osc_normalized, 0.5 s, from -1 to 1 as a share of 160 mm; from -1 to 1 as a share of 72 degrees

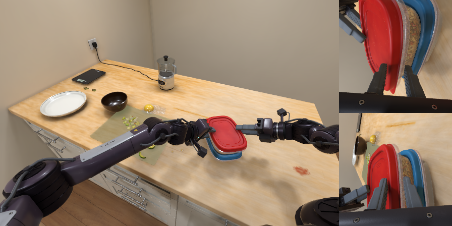R 438 -468 114, 70 54 -47, -11 -57 -81, 26. L 468 -335 113, 18 -83 -53, 12 56 -82, 29. Camera 134 -33 595, 70 -25 -66, -34 -94 0

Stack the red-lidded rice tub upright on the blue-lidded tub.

[-0.010, -0.038, 0.027, 0.000, 0.000, 0.000, 0.24, 0.002, 0.022, 0.016, 0.000, 0.000, 0.000, 0.24]
